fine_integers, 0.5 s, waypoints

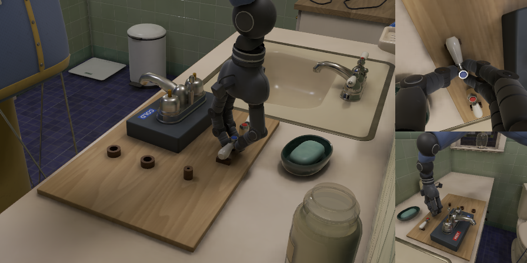R 724 55 43, -8 3 -100, -95 31 8, 8, tips 0 -16 176, 15 13 177, -15 15 178. Camera 1051 -683 543, -42 74 -52, 86 51 3
72371,5471,4294,18211,-25021,-1075,811,0,-1645,17575,1517,1287,17745,-1517,1545,17811

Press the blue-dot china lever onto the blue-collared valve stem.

72404,5492,5997,18212,-25026,-1072,0,0,155,16776,1517,-33,17087,-1517,-155,17111
